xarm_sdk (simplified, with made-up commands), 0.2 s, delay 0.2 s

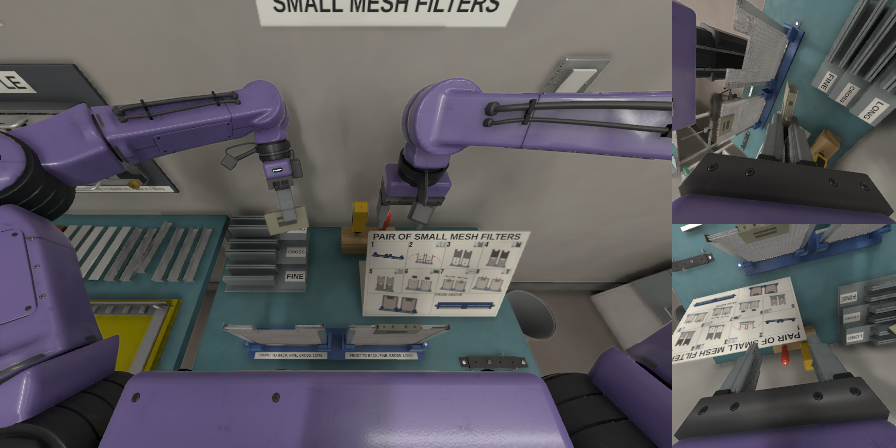R 384 -126 1092, 1 0 -100, 2 100 0, 66. L 431 105 1052, -48 -13 -87, 84 22 -49, 10. Base. Head 0 55. Camera 123 0 1450, 57 0 -82, 0 -100 0
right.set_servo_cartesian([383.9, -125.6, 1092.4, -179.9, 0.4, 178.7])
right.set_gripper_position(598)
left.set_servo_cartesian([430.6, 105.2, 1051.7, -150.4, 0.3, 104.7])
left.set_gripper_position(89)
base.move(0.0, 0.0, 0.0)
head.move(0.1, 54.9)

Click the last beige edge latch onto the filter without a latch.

right.set_servo_cartesian([383.8, -125.5, 1092.4, -180.0, 0.3, 178.7])
left.set_servo_cartesian([430.4, 119.0, 1032.5, -146.8, -0.1, 90.0])
left.set_gripper_position(0)
head.move(0.0, 54.9)
